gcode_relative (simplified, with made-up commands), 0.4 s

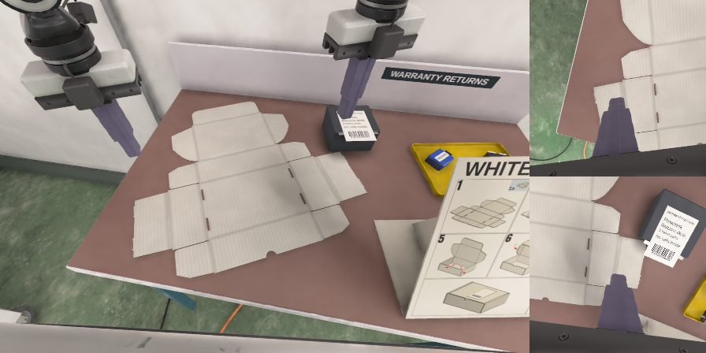R 529 -133 201, 0 0 -100, 34 -94 0, 0. L 442 269 165, 1 0 -100, 33 -94 0, 0. Head 3 53. Camera 144 4 494, 60 3 -80, 5 -100 0

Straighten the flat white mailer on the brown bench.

T1 G91 G1 X55.0 Y12.0 Z-63.9 A0.0 B0.0 C0.0 S0.9
T2 G91 G1 X20.6 Y7.8 Z-51.4 A0.0 B0.0 C0.5 S0.5
